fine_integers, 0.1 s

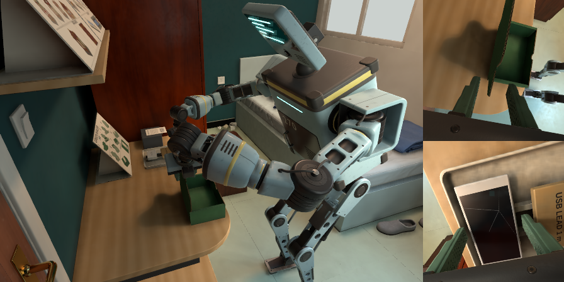R 506 -420 792, 0 -1 -100, 100 -2 0, 81. L 594 118 1016, -4 -49 -87, -100 3 3, 40. Base. Camera 709 795 1517, -25 -84 -49, -95 31 -3
50591,-42032,79178,22398,21982,-98,8095,59435,11788,101631,18933,-19398,4697,3978,0,0,0

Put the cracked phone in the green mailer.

50491,-42020,79178,22399,21976,-90,4096,59432,11787,101612,18932,-19395,4694,3978,-12,-2,-1
